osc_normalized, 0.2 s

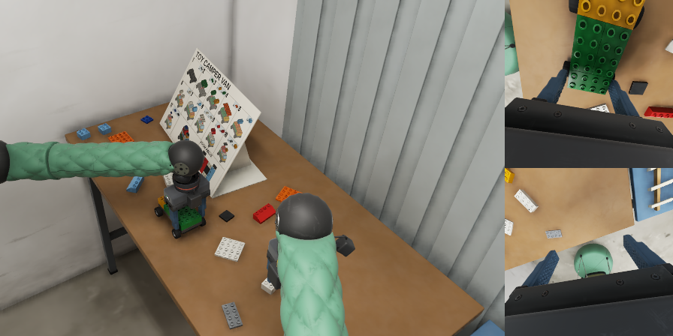R 732 -105 256, 0 0 -100, 0 -100 0, 110. L 710 345 51, 0 0 -100, 99 17 0, 71. Base. Camera 407 -499 993, 38 66 -65, 89 -46 5

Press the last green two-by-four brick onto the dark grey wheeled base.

[0.000, 0.000, 0.000, 0.000, 0.000, 0.000, -1.00, 0.003, -0.002, 0.001, 0.000, 0.000, 0.000, -0.39, 0.000, 0.000, 0.000]
